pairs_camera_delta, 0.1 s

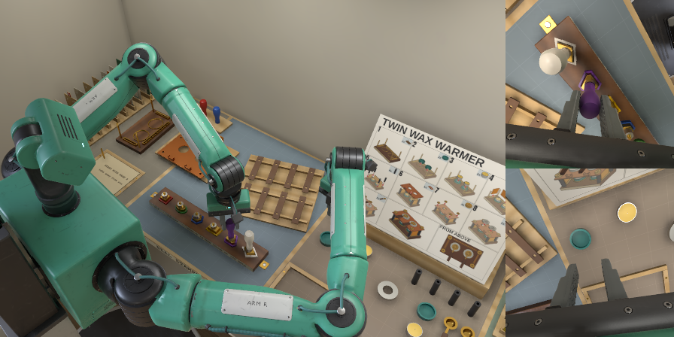R 228 126 1276, 1 68 73, 71 51 -49, 32. L -62 156 1316, 1 69 73, -99 9 -7, 26. Base. Camera 1166, -1 -68 -73

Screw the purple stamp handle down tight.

R: position x=+0 y=+0 z=+0 rotation rx=-0.1 ry=+0.0 rz=+0.0 | L: position x=+0 y=+0 z=+1 rotation rx=+0.5 ry=+16.7 rz=+17.3 grip=-10 | base forward=+0 left=+0 turn_left=+0.0
